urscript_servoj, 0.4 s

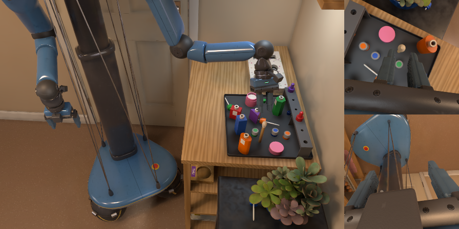R joints 8 -42 128 0 -94 12, 147 -225 920, -14 2 -99, -35 -94 3, 94. L joints 47 15 89 26 -88 121, 495 511 1000, 49 -13 -86, -26 -97 0, 25. Torso joints 830. Base. Camera 1098 -107 1821, -65 25 -72, 40 91 -5
servoj([0.1418, -0.7331, 2.2355, 0.0009, -1.6422, 0.2149]) # right
rq_move(0) # right
servoj([0.8131, 0.2616, 1.5497, 0.4576, -1.5430, 2.1184]) # left
rq_move(186) # left
set_torso([0.830])
set_base([0.000, 0.000, 0.0000])

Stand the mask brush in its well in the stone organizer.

servoj([0.8256, 0.2432, 1.4759, 0.4633, -1.4657, 2.0662]) # left
set_base([0.000, 0.000, -0.0002])
